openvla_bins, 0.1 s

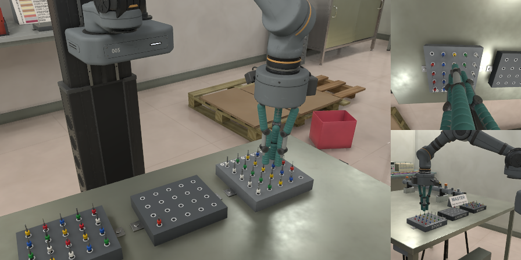R 168 60 751, 1 89 46, -29 45 -85, 15. Camera 484, -1 -89 -46

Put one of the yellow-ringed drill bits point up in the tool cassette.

128 135 132 128 128 128 30
